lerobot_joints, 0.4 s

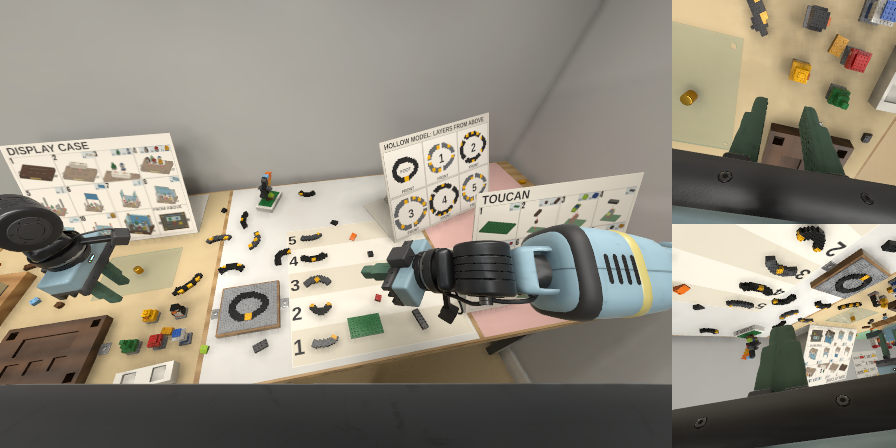R joints 94 53 -97 135 -136 41 -142, 397 -67 168, 38 64 -67, -86 51 1, 0. L joints 121 83 -119 111 86 -75 -50, 383 464 124, 0 -1 -100, -98 -21 0, 30. Torso joints 471. Base. Head 0 48. Camera 148 0 589, 67 0 -74, 0 -100 0
{"right_j1.pos": 93.9, "right_j2.pos": 52.8, "right_j3.pos": -97.1, "right_j4.pos": 134.5, "right_j5.pos": -136.1, "right_j6.pos": 40.9, "right_j7.pos": -141.8, "right_grip.pos": 0, "left_j1.pos": 121.3, "left_j2.pos": 82.7, "left_j3.pos": -118.7, "left_j4.pos": 110.9, "left_j5.pos": 86.5, "left_j6.pos": -75.1, "left_j7.pos": -50.0, "left_grip.pos": 28, "t1.pos": 471.4, "forward.pos": 0.0, "left.pos": 0.0, "turn_left.pos": 0.0, "pan.pos": 0.0, "tilt.pos": 48.0}

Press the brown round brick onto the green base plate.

{"right_j1.pos": 93.9, "right_j2.pos": 52.8, "right_j3.pos": -97.1, "right_j4.pos": 134.5, "right_j5.pos": -136.1, "right_j6.pos": 41.0, "right_j7.pos": -141.8, "right_grip.pos": 0, "left_j1.pos": 118.9, "left_j2.pos": 85.6, "left_j3.pos": -115.4, "left_j4.pos": 94.6, "left_j5.pos": 89.6, "left_j6.pos": -75.8, "left_j7.pos": -68.8, "left_grip.pos": 28, "t1.pos": 471.3, "forward.pos": 0.0, "left.pos": 0.1, "turn_left.pos": 0.0, "pan.pos": 0.0, "tilt.pos": 48.0}
